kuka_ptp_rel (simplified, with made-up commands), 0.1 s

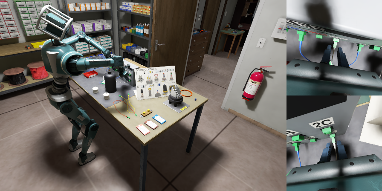R joints 95 39 -121 98 -122 51 78, 561 -192 88, 49 1 -87, -2 -100 -2, 20. L joints 103 12 -126 82 -92 52 71, 570 55 114, 34 -1 -94, -3 -100 1, 20. Torso joints 419. Base. Camera -371 -1392 884, 58 60 -55, 73 -68 3

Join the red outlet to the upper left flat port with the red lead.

R: PTP_REL {A1 2.39, A2 2.62, A3 1.00, A4 3.98, A5 2.08, A6 2.86, A7 0.84}
L: PTP_REL {A1 2.80, A2 2.74, A3 0.12, A4 4.65, A5 -0.01, A6 1.04, A7 -1.73}
